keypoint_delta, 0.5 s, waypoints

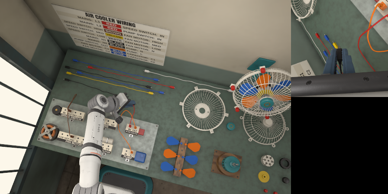R -69 1102 272, 59 78 20, -63 60 -49, 11. Base. Camera 1255, 0 96 27, 100 0 0

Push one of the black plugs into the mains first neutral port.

R439493407439522542442502568
